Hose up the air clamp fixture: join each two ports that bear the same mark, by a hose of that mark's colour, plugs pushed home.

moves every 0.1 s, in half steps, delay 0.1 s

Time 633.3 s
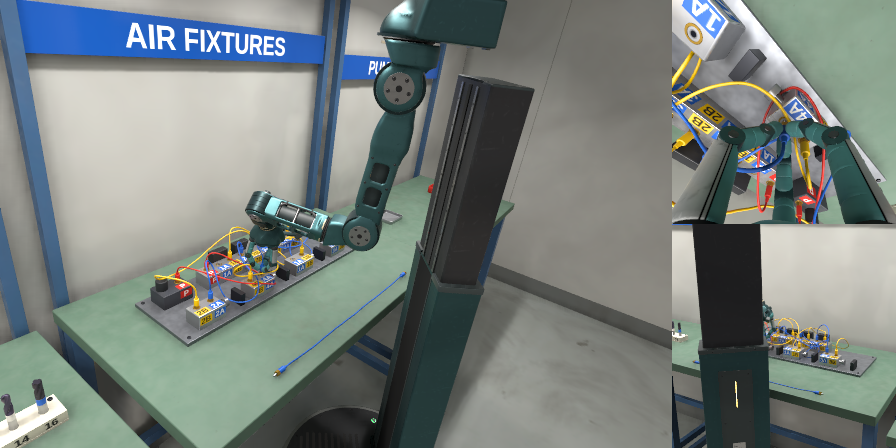C524 R464662515491599506468503405006t500489651i510506650m489506651e528607481

R500506500t500527481i465484470m536483469
R500506500498500498500i465484470m536483469
Ri465484470m536483468
Ri465484470m536483468
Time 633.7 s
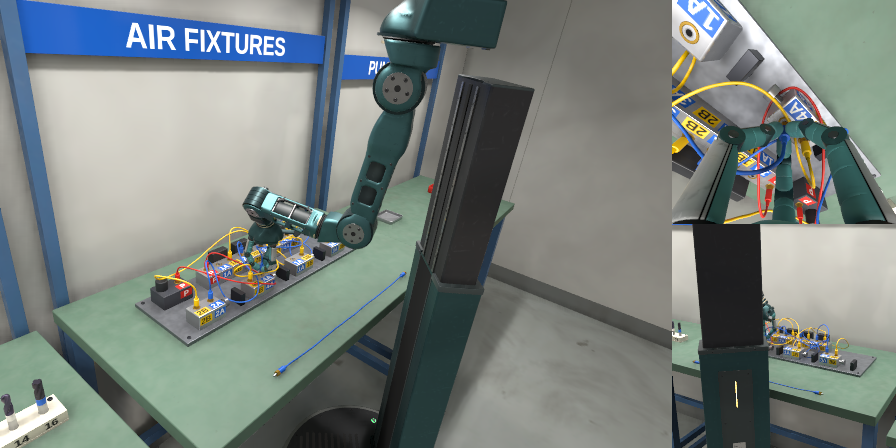C524 R464662516494600501468499405006t500490650i510506650m489506651e525607482

Ri465484470m536483468
Ri465484470m536483468
R502508498i465484470m536483468
R502512498i465484470m536483468
R502518498i465484470m536483468
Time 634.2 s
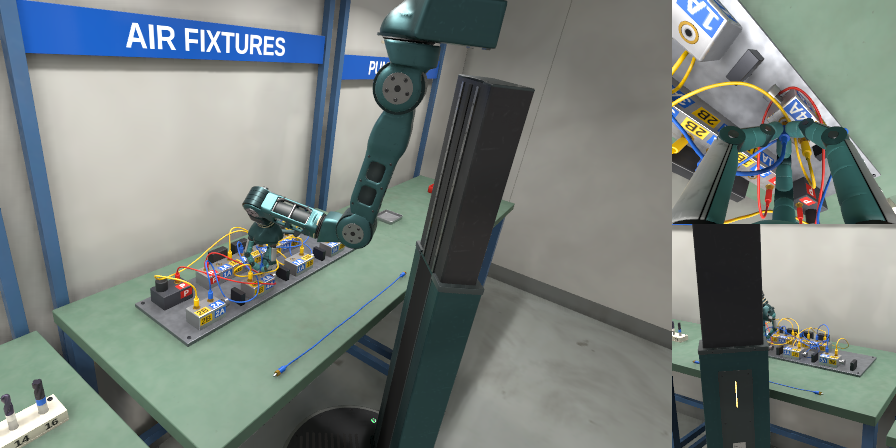C524 R464662516494600500468499405006t500490650i510506650m489506650e525607482

R500522498i465484470m536483469
R500524498i465485470m536483469
R502528498
R502530498
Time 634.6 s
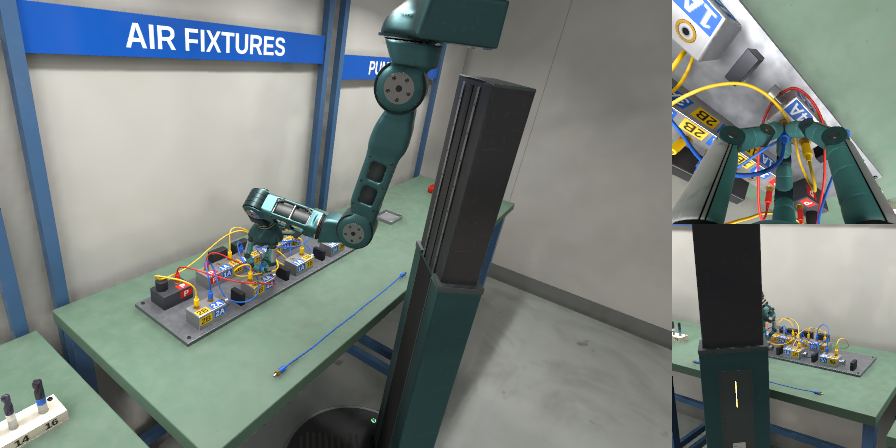C524 R464663516494600501468499405005t500490650i509505649m489506650e525606482

hold
R502522498
hold
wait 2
R502518498
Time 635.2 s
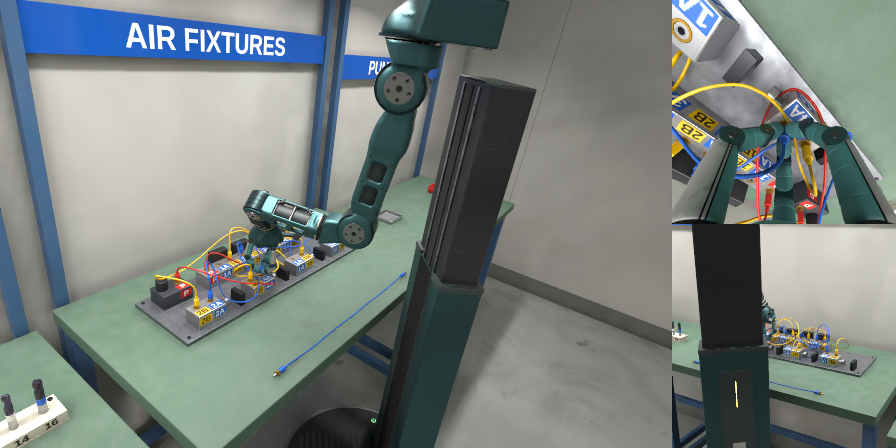C524 R464664516493600501468499405005t500490650i509505649m489506650e525607482

R502508498
R502502498
R502498498
R502494498
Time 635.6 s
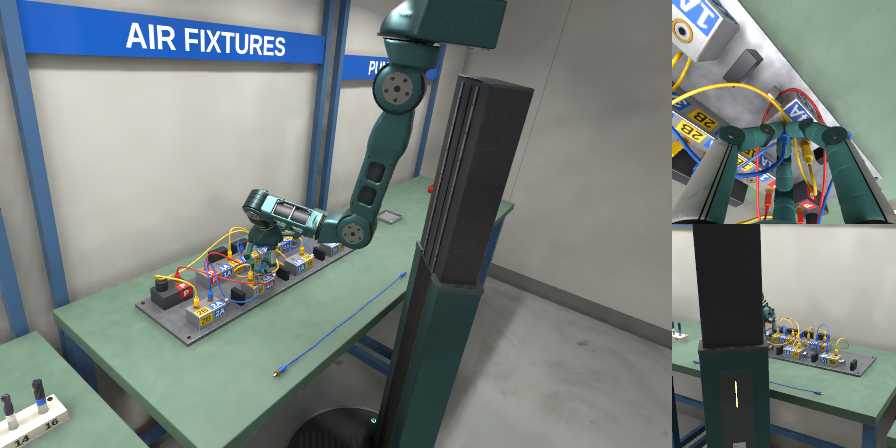C524 R464664516494600500468499405005t500490650i509505650m489506650e525607482

Rt500525483i470482474m532482472
Rt500526482i469482472m533481471
Rt500527481i467481470m534480469
hold
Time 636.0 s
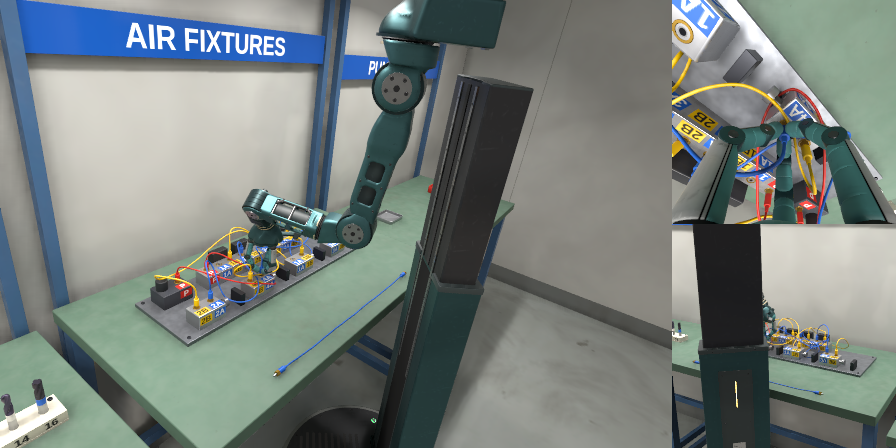C524 R464664516495600500468499405006t500490650i510505650m489506651e525607482

hold
R500498500t500515492i481489487m519489487
R502500500t500499500i499500500m501500500
Ri501500500m499500500
R502496500i499500500m501500500
R500478500t500501499i500500499m501500499
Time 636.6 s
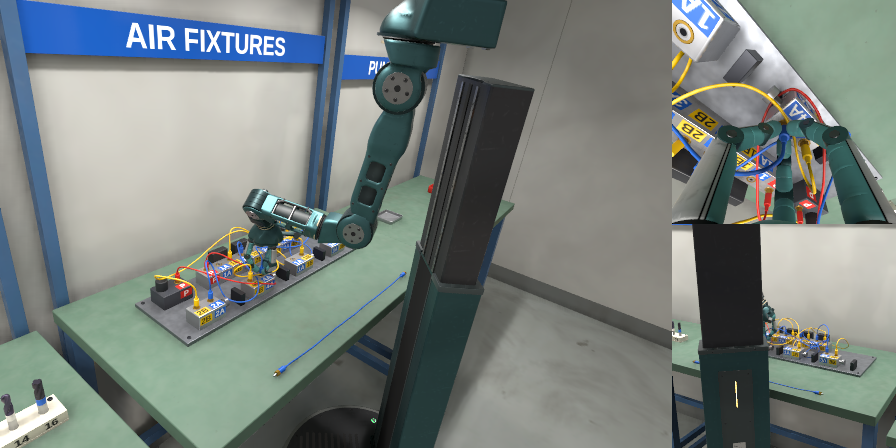C524 R464664516494600501468499405010t500488651i511506651m487507652e525607482

R502456498t500500499i500500499m500500499
R508424489t500496499i504502499m497501499
R525408480500502500500t500494501i505503501
R564422484501506504500t500493502i506503502m496502501
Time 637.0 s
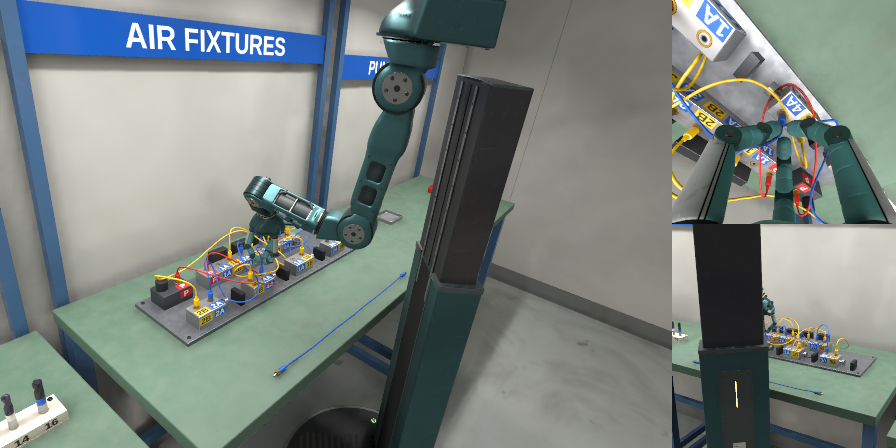C524 R465652514494600501468499405013t500486650i512507650m486508651e526607481

R602450495497514508500t500495502m497502501
R612474518495536521500i503502501
R600490536495558533500t500498501i502501501m498501501
R581500543493572537500
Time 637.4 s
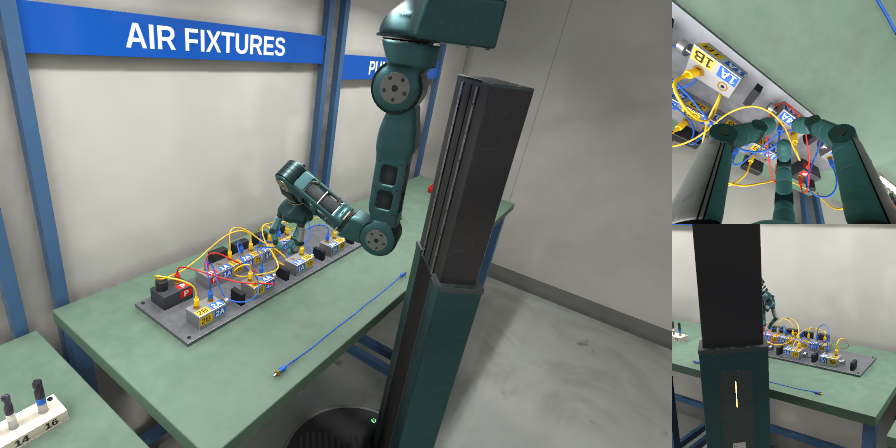C524 R484642516483599501452492413023t500480652i517510652m483510652e540607477

R569504540493574537500
R560506540495574535500
R558508536497574535500
R560510534497574535500
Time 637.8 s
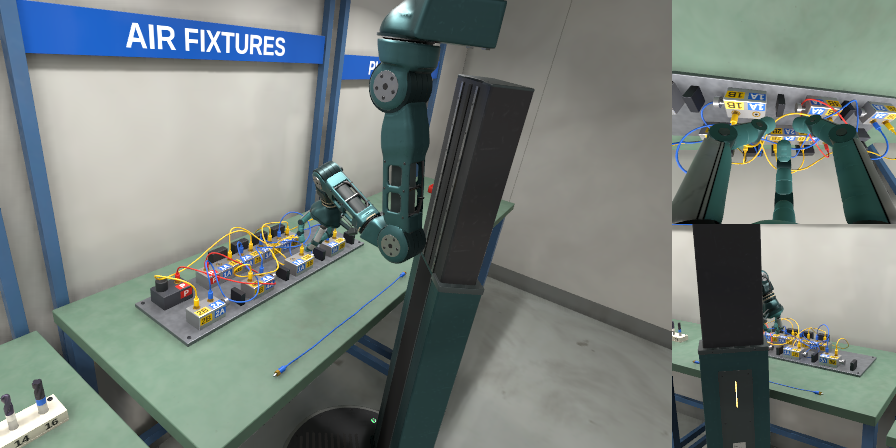C524 R498643525460591511419470449025t500479653i518510652m482510652e551605466

R561510531499574535500
R559512528499574535500
R556512524501574536500
R556514524501574536500
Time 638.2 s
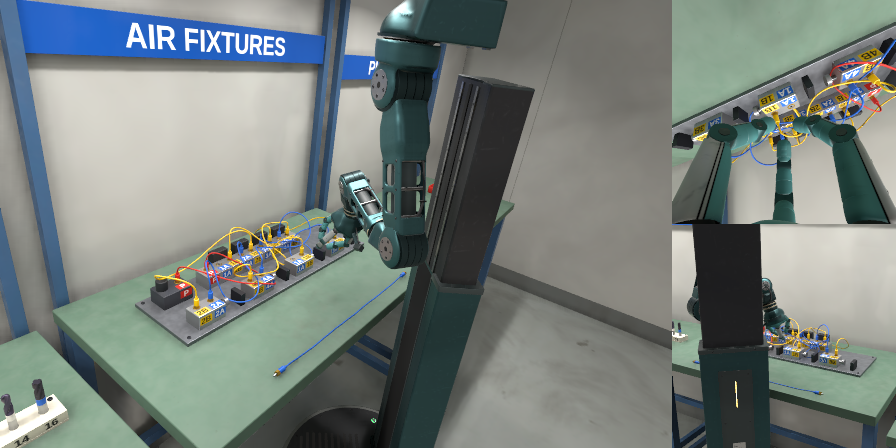C524 R510645532449579535415447496025t500479653i518510652m482510652e549602452

R556514522501574536500
R556514522501574536500
R556516520501574536500
R557516520503574536500
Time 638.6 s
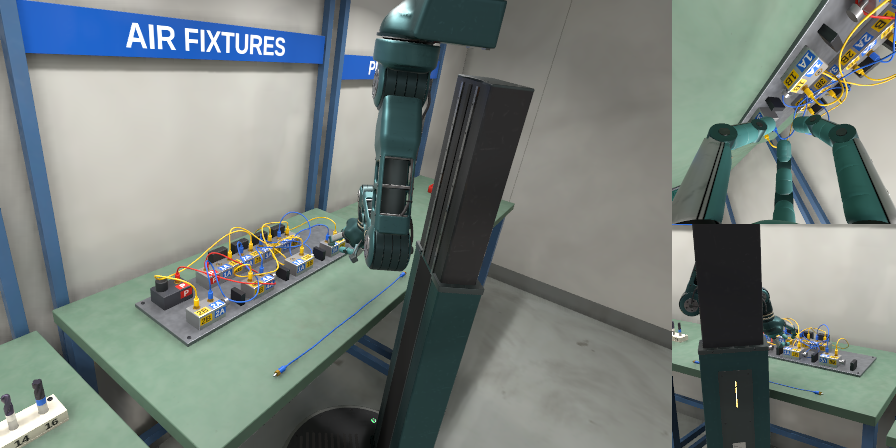C524 R521647537456565562441427535025t500479653i518510652m482510652e539599443

R557516518503572536500
R557518516504572538500
R557518514506572538500
R559518514506572538500
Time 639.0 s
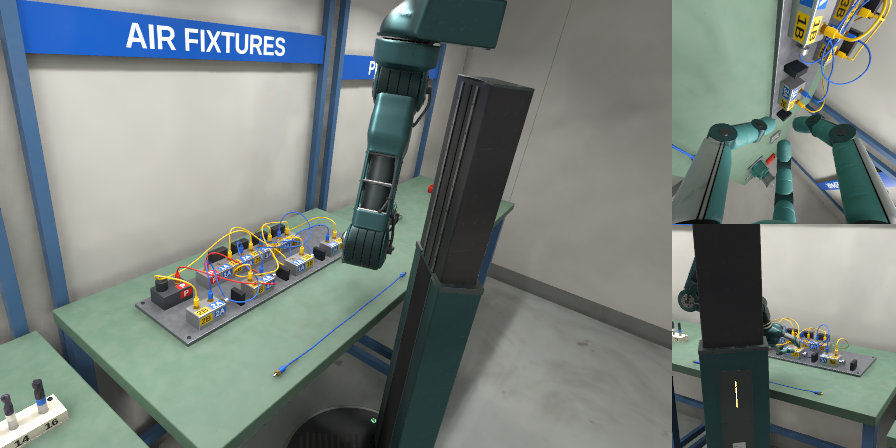C524 R534651542478554581487416553025t500479653i518510652m482510652e527598441

R561518513506570540500
R563520513508570541500
R562520511508570541500
R562522509508570541500
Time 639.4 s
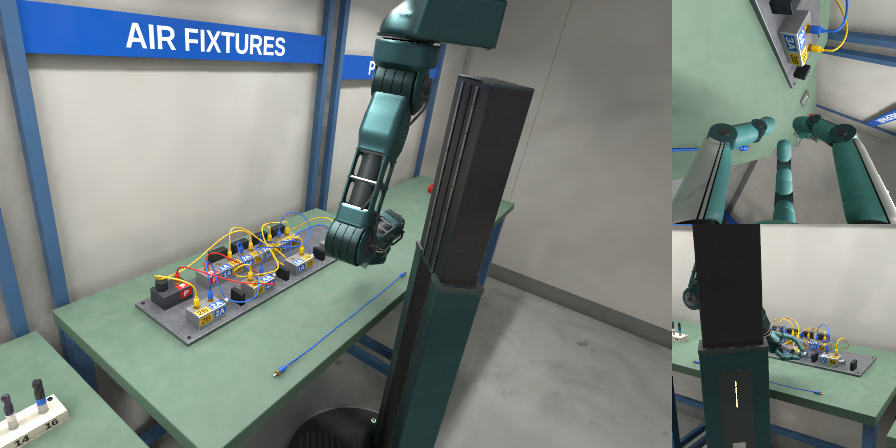C524 R547655545507548587538418542025t500479653i518510652m482510652e519598445

R564522509510568543500
R564524509510568543500
R564526507511566545500
R562528507512564543500
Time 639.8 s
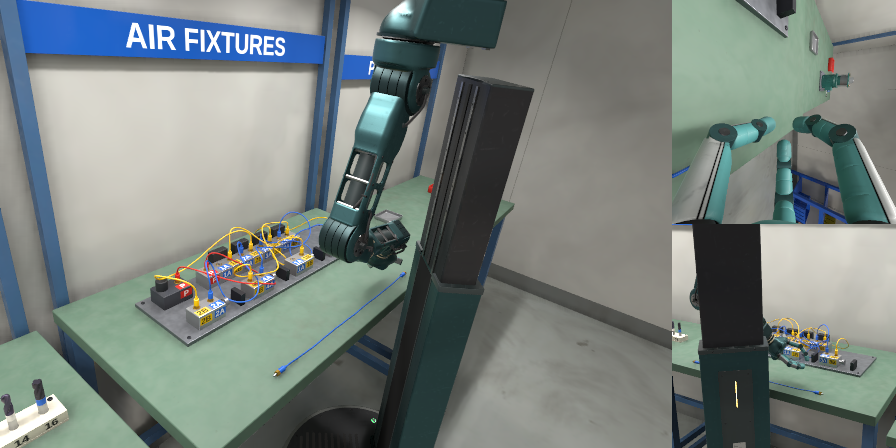C524 R561659547535549580575434508025t500479653i518510652m482510652e516600451

R557534506512558539500
R546540507509544531500
R534542509505528521500
R519538507503514510500
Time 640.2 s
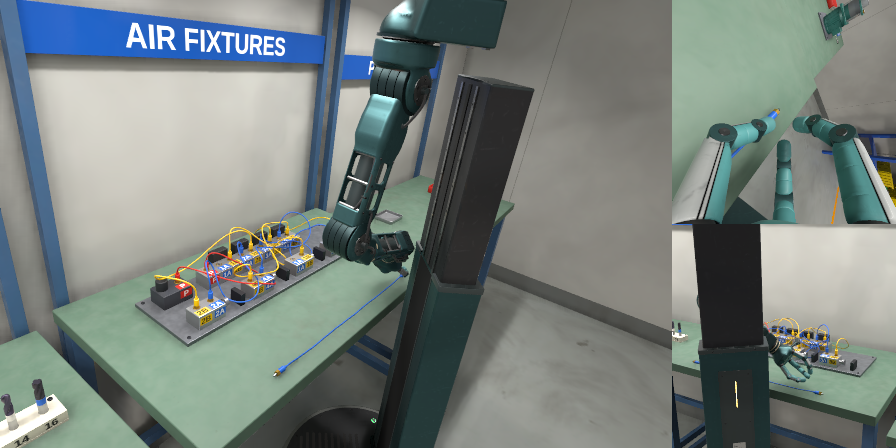C524 R573667548549555568586456474025t500479653i518510652m482510652e518603458

R509532507
R503520504
R500510502
hold
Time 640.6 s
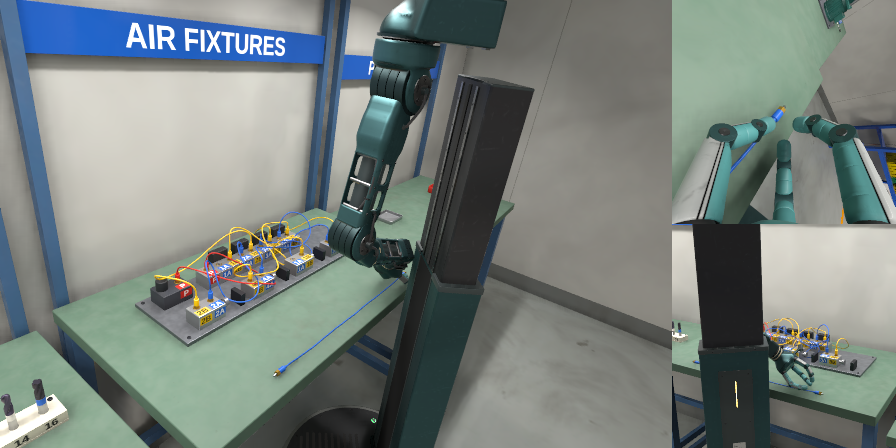C524 R575673549550556566586459470025t500479653i518510652m482510652e521604462

hold
hold
R503502508
hold
hold
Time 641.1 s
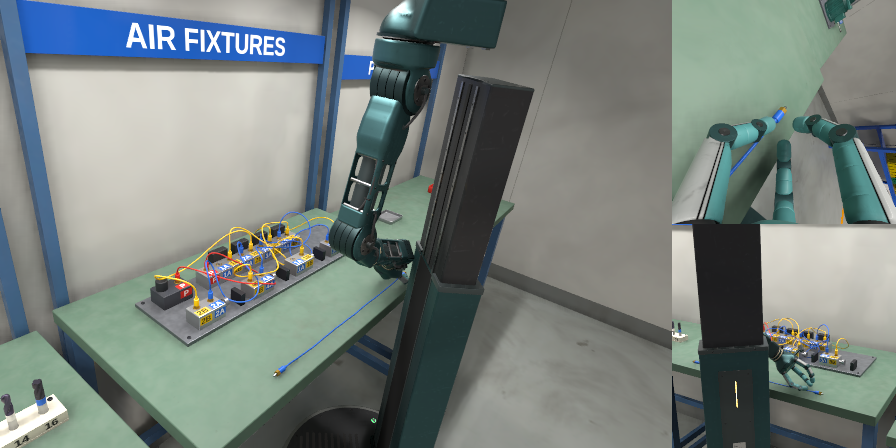C524 R575673550550556566586458470025t500479653i518510652m482510652e522604462

hold
R507510521498510500500
R514518540498518500500
R518522542500514500500
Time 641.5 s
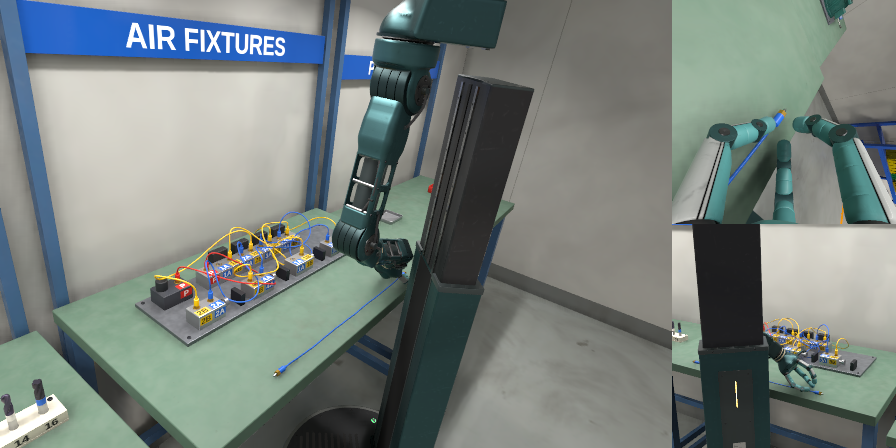C524 R576675553553556564584458467025t500479653i518510652m482510652e524605463

R516522526
R512516512
R505508503t500503500i498499500m502499500
R500506498t500504500i496498500m504498500
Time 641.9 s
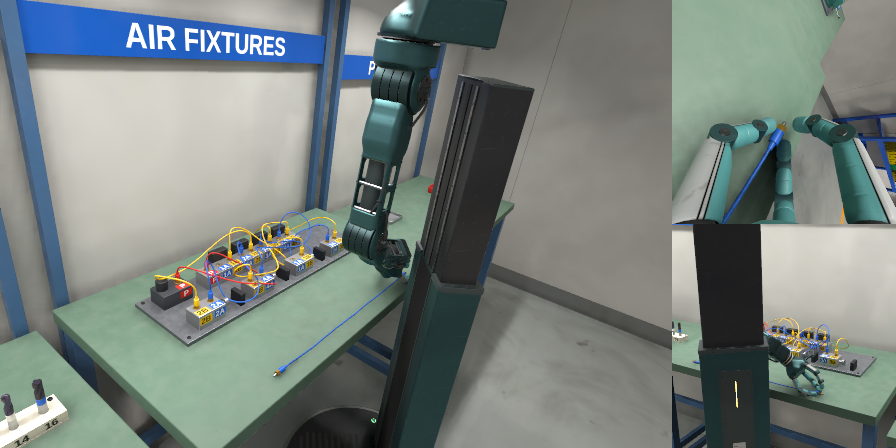C524 R579678558556556562583458463024t500481652i518510652m483510652e529606468

hold
R500506498t500504500i496497500m503498500
Rt500499500i499499499m501500500
R498504498t500502499i495497497m504498498
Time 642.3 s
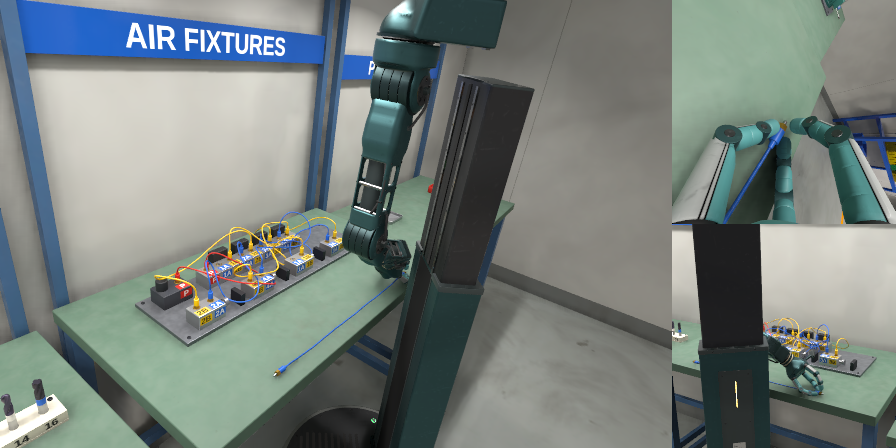C524 R579679558556556562583458463014t500485652i514508653m486508652e530606468

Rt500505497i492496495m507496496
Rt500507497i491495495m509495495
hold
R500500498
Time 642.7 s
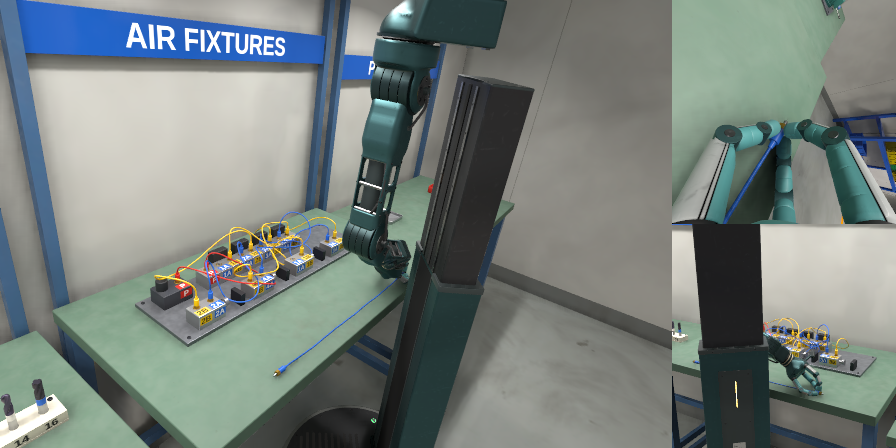C524 R579679558556556562583458463007t500486651i506504648m488507651e530606468

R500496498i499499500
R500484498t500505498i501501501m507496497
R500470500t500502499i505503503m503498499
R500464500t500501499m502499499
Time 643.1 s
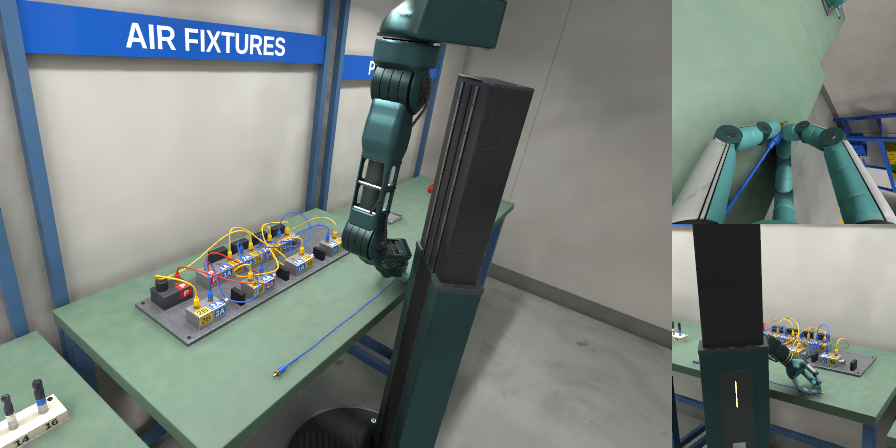C524 R579677557555556562583458463006t500486651i505503647m488507651e529606468

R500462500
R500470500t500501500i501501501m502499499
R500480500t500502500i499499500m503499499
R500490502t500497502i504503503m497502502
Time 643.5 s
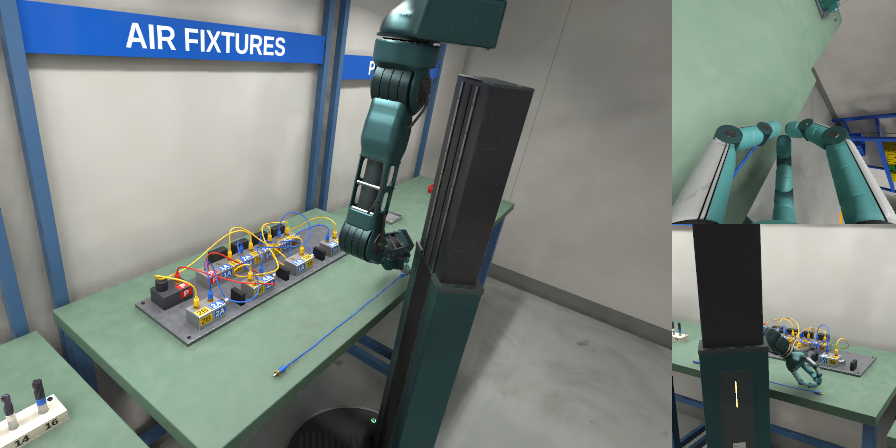C524 R579670557555556561583458463006t500488650i509505650m490506650e527606465

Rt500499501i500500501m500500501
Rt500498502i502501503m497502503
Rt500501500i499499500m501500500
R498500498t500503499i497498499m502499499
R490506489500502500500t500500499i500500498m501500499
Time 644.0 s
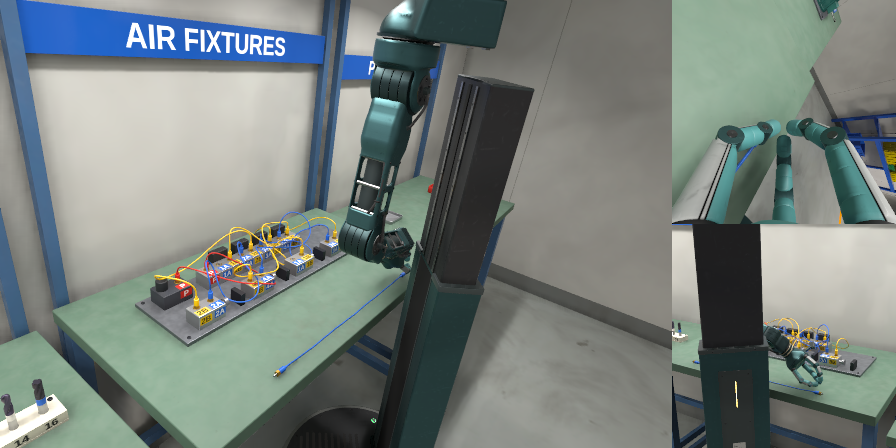C524 R579669558555556562583458463009t500487652i510506652m489506652e527606465

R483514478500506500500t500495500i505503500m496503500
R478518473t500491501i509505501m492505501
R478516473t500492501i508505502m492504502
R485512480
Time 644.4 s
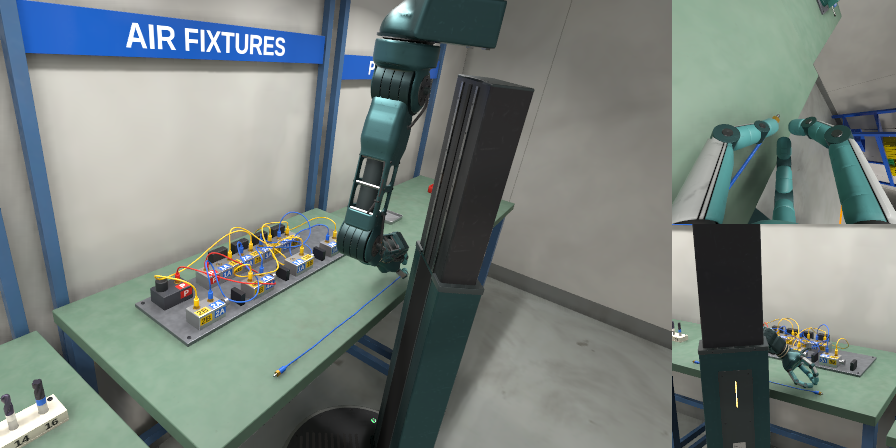C524 R576672553557556560582458461018t500482652i515508652m485509651e526605461

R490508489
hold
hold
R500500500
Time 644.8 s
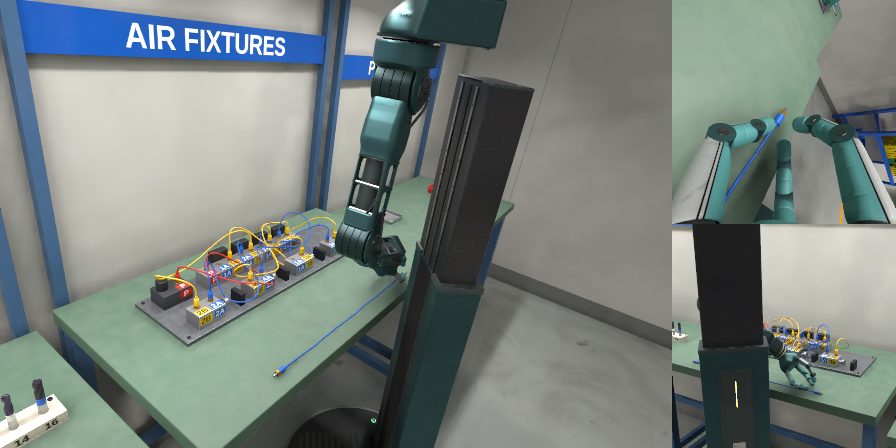C524 R574673551557556560582458461025t500479652i518510652m482510653e525604459

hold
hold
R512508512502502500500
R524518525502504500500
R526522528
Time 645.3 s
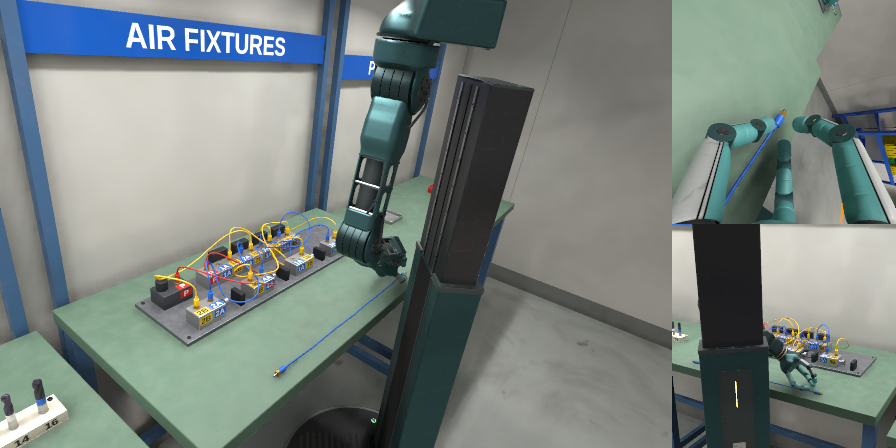C524 R575674553558555560582459460025t500479652i518510652m482510653e525605460

R519522521
R512516512
R507508505t500502500i498499500m503498500
R502506498t500504500i496498500m505497500
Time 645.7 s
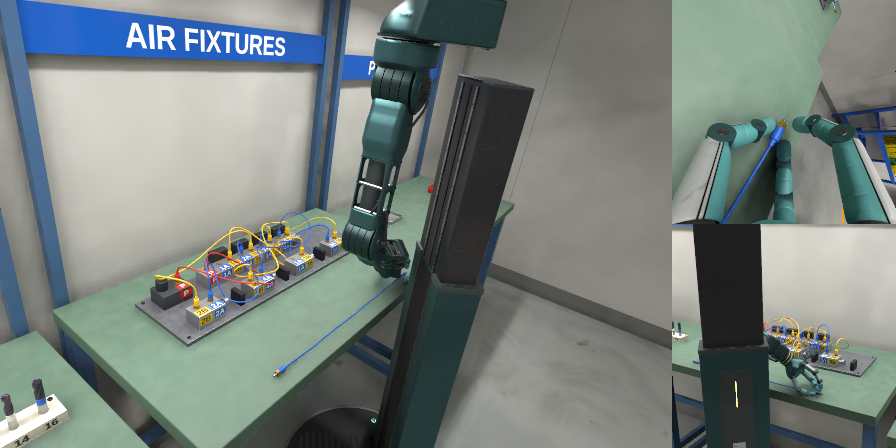C524 R579678557558555560581458459025t500479652i518510652m482510653e529606466

hold
R498504498t500504501i496497500m504498500
R498504500t500503501i496498500
Rt500500499i497498499m503498499
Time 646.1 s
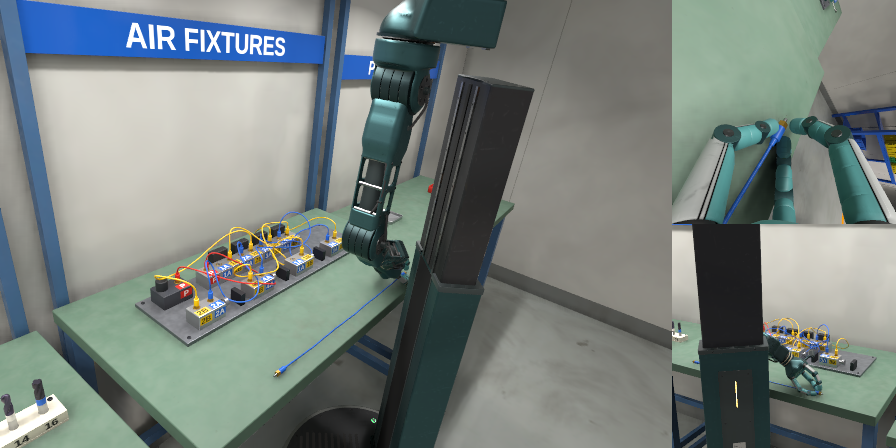C524 R579679557558555560581459459015t500484652i514508653m487508653e529606467

Rt500502498i494497496m507496496
Rt500506496i491495494m511494493
Rm510494494
Rt500507497
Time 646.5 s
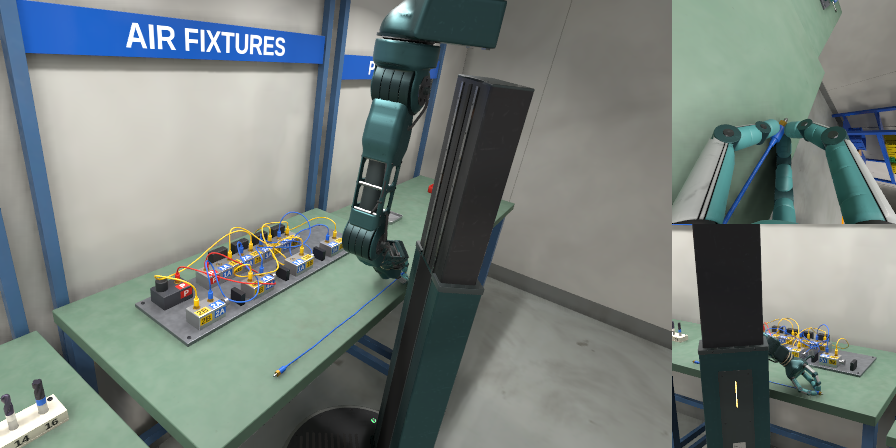C524 R579679557558555560581459459007t500485651i507504648m489506651e529606467

R500502498
hold
hold
Rt500503499m505497498
R500500500t500499500m501500500
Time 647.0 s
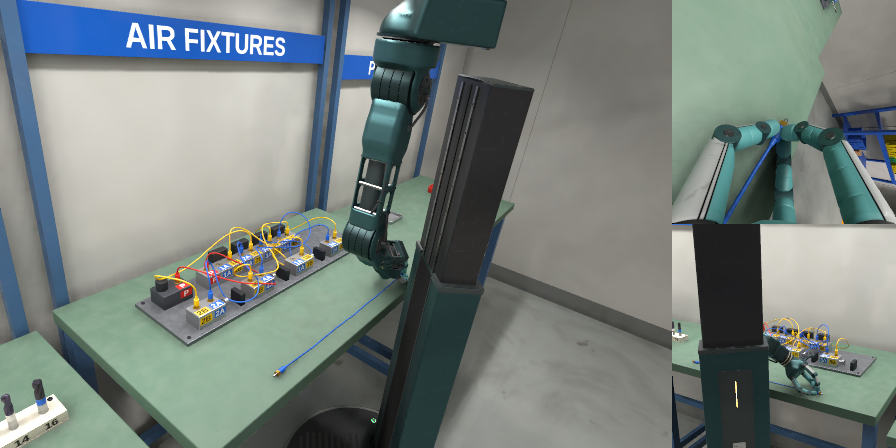C524 R579679557558555560581459459005t500485651i504502647m489506651e529606467

Ri501501500m499500500
Rt500498500i502501500m499501499
R500500502t500497500i503502500m498501499
hold
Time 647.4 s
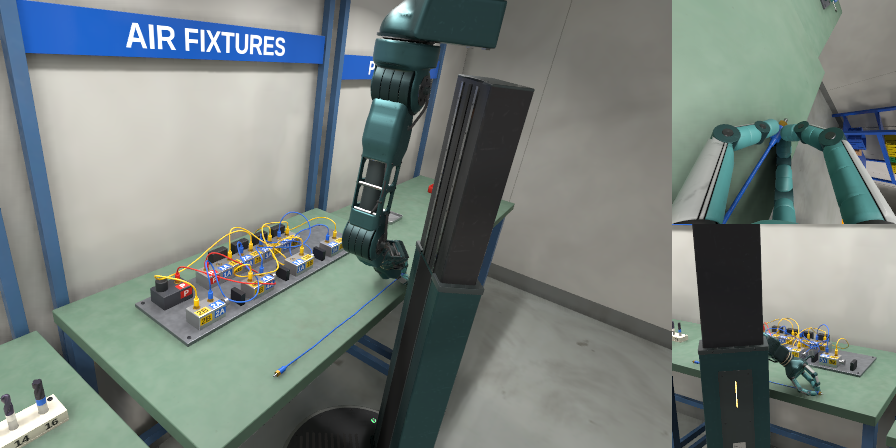C524 R579679557558555560581459459007t500484651i504503647m487507652e529606467

Rt500497500
R500500500t500497501
Rt500497501
Rt500497501
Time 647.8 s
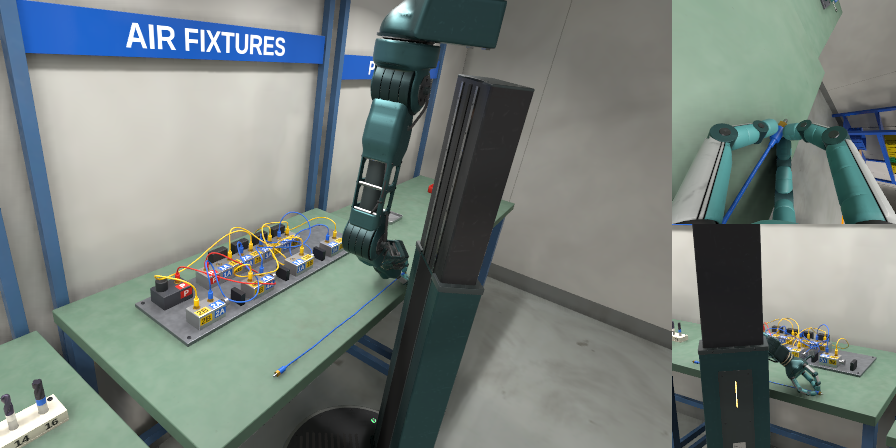C524 R579679557558555560581459459011t500483650i507504647m486508651e529606467

hold
R500500500t500497501
hold
hold
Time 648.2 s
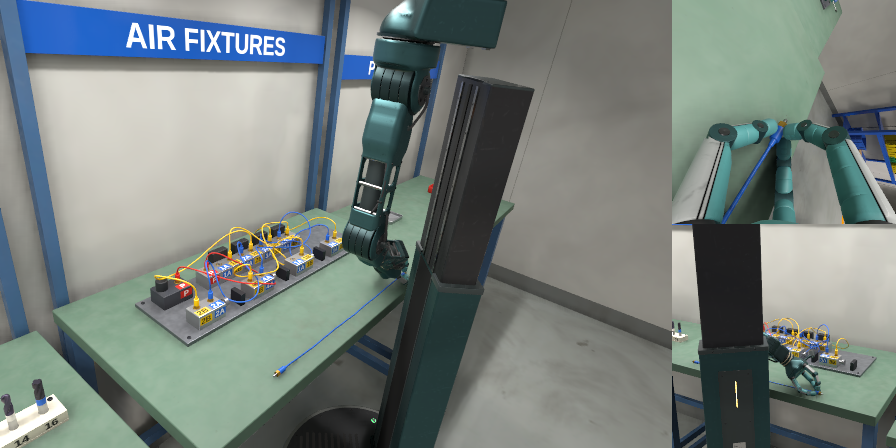C524 R579679557558555560581459459011t500482650i507504647m486508651e529606467

hold
R500496500t500493502i507504502m496503501
R500492502t500491503i510506504m495503501
R502490502t500490503i511506505m495503501
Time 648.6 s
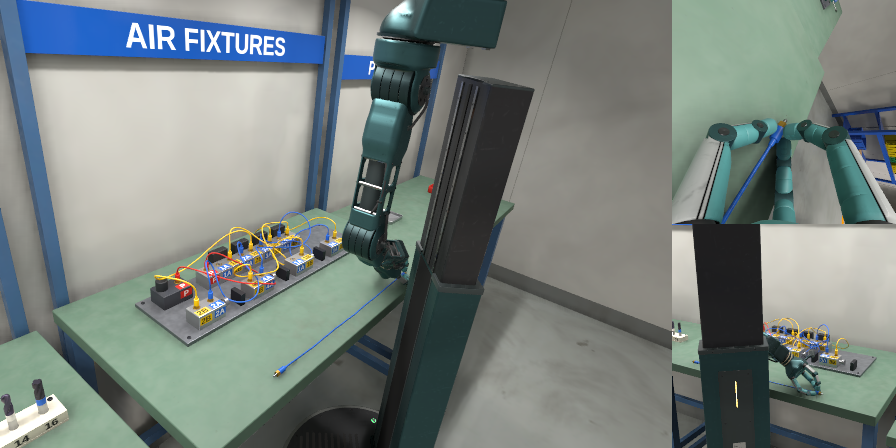C524 R579678557558555560581459459013t500481651i508504647m485508651e529606467

Rt500493502
R500496500t500499500i505503502
Rt500502499
Rt500503499
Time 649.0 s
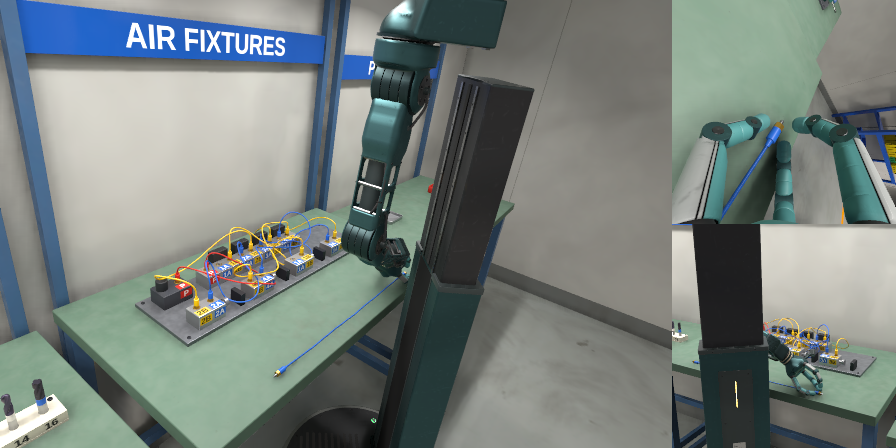C524 R579677557558555560581459459031t500472654i518510652m481511652e529606466

Rt500504499
hold
hold
R500504498498506500500
R499508496498510500500t500502500i498499500m502499500
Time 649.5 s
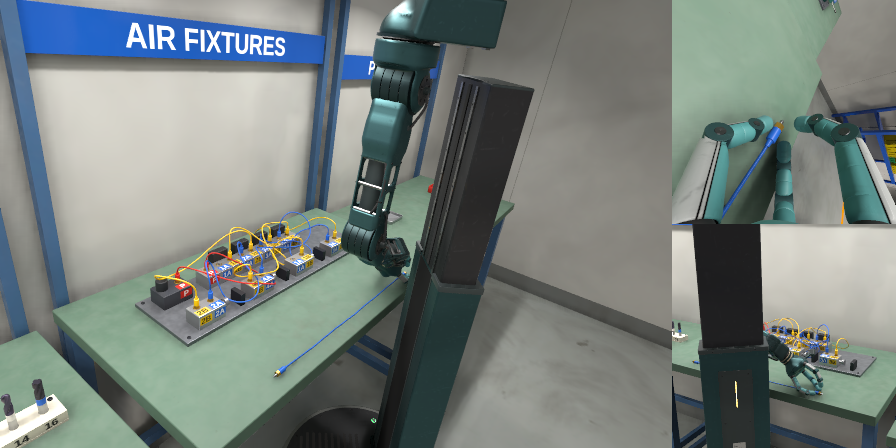C524 R579677557558555560581459459029t500476652i520511652m480511652e529606466

R498508498500508500500t500508500i494496500m504498500
R498506498t500510500i492495500
Rt500504500i496498500m504498500
R498504498t500504500i496498500m504498500
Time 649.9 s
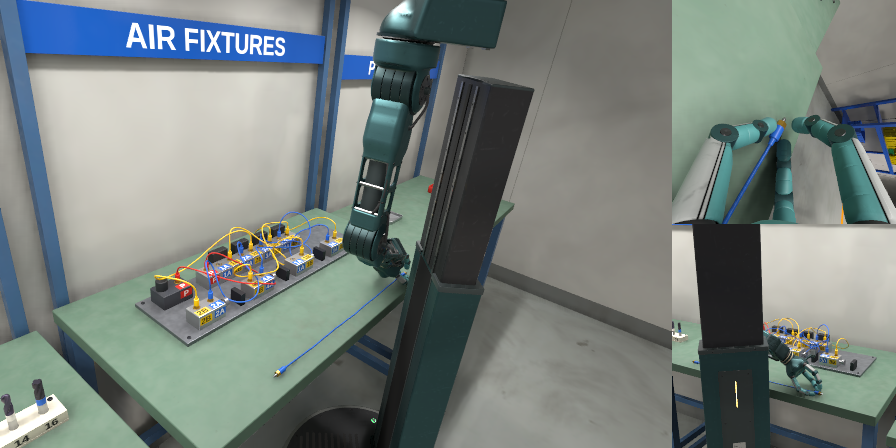C524 R579678556561556556579458455020t500483652i516509652m483510652e529606466

Rm504498500
R498504498t500501499i498499499m501499499
Rt500504498i495497497m505497497
Rt500507496i492495495m508495495
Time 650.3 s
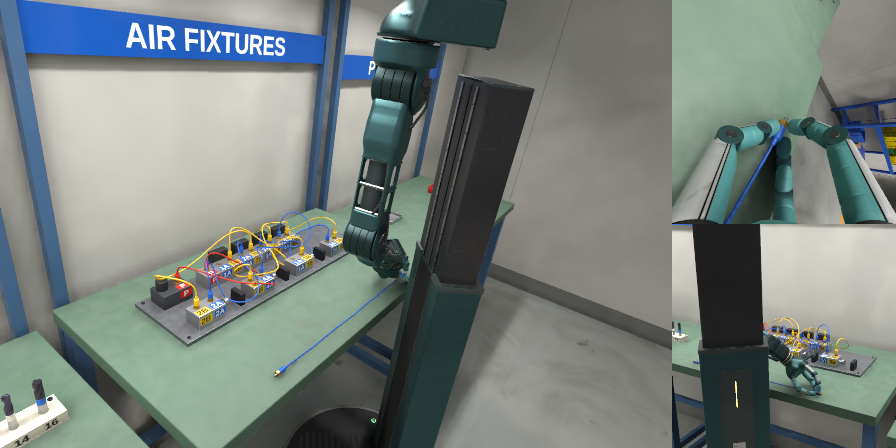C524 R579679556561556556579458455013t500485653i512507652m486508652e529606466

Rt500508496i492495495m509495495
R500500500
R500498500t500507497
R500494500t500505498i500500501m507496497
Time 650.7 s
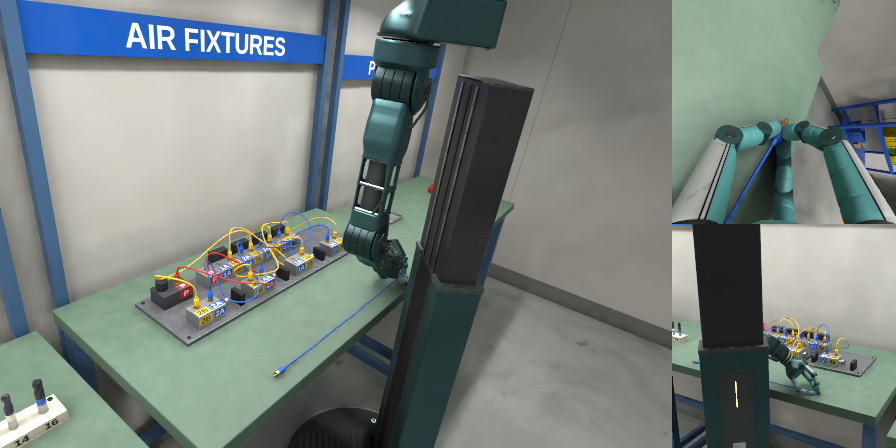C524 R579679556561556556579458455005t500487651i504502647m487507651e529606466

R500484500t500503499i504502503m503498499
R500476500t500502499i505503503m502499499
R500470500
R500470500
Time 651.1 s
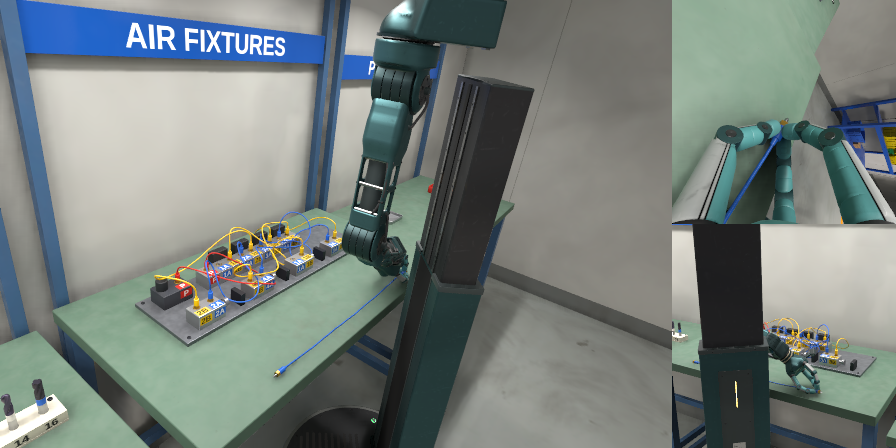C524 R579676556561556556579458455007t500486652i506504649m487508651e529606465

R500476500m504498499
R500484500
hold
hold
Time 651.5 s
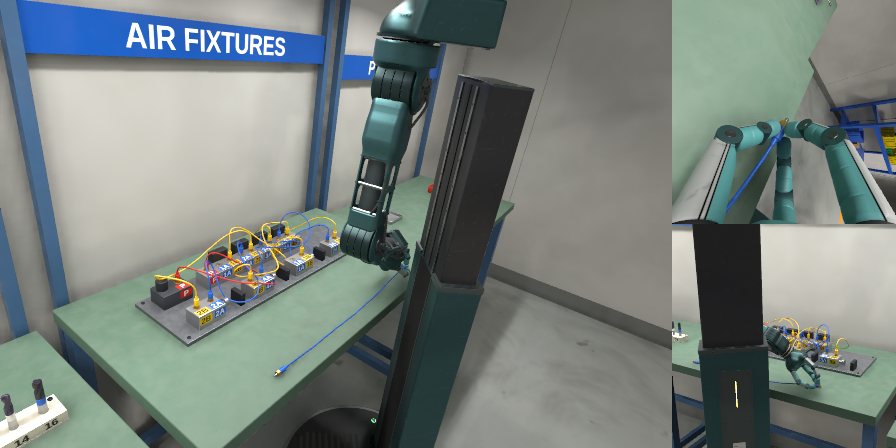C524 R579671556561556556579459455009t500486652i508505650m486508652e528605463

R500500500
hold
R498498500
R482490503496494503500
R466482505492488503500
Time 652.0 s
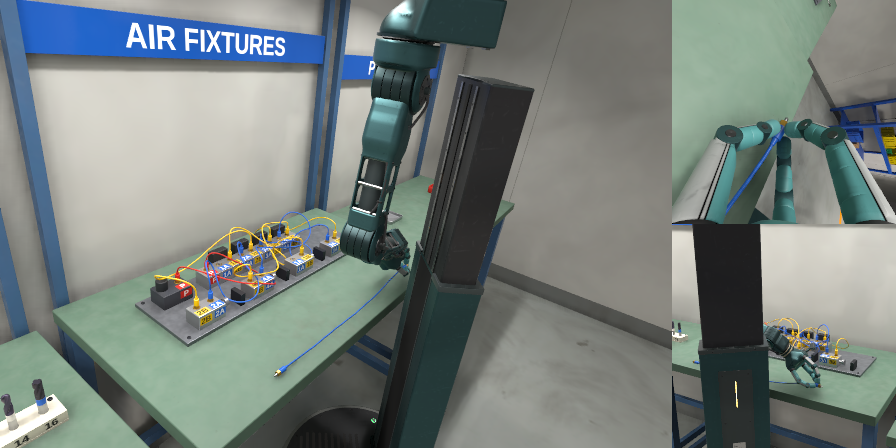C524 R578670556561556556579459456009t500486652i508505650m487508652e528605462

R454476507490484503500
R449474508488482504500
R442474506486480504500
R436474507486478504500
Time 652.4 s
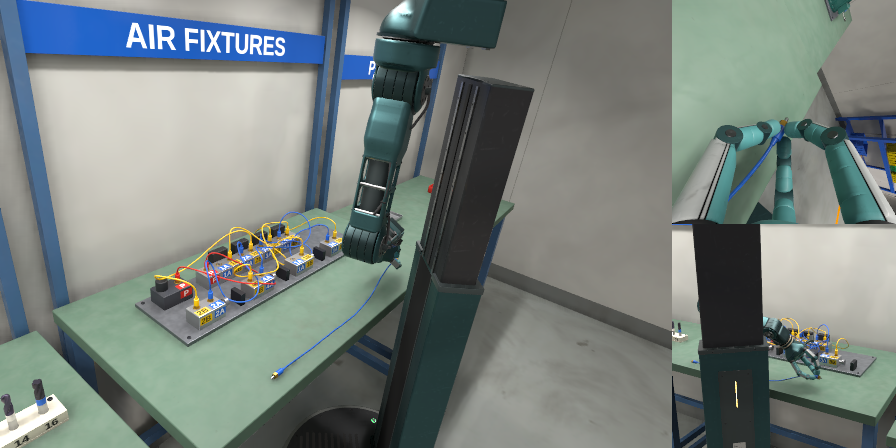C524 R568666557552562558585458469009t500486652i508505650m487508652e528605459

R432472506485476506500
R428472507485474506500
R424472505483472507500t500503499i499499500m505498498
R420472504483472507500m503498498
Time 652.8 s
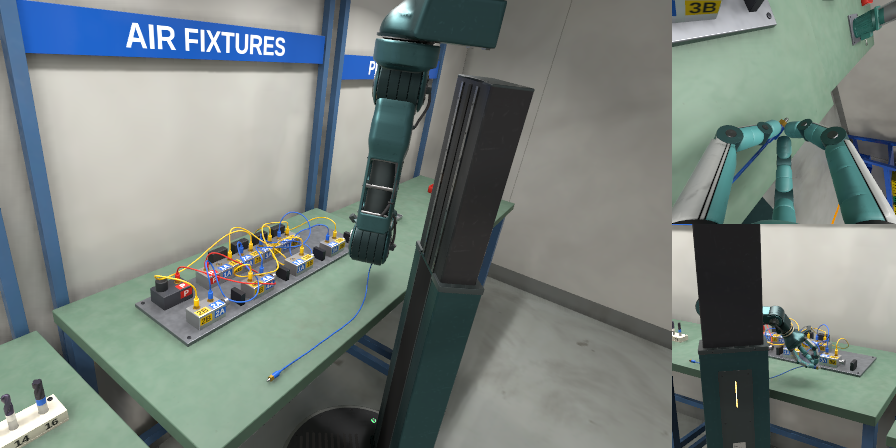C524 R553660558540570559590458489007t500488651i508505650m489507651e532605458

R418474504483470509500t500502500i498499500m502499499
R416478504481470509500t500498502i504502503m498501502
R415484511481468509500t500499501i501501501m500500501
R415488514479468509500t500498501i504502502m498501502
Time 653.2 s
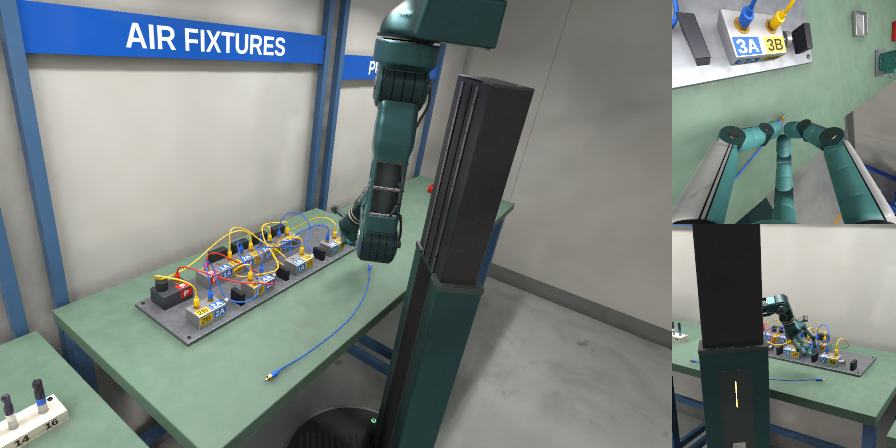C524 R535655558524579556592463513006t500488652i509505651m490506651e536606462

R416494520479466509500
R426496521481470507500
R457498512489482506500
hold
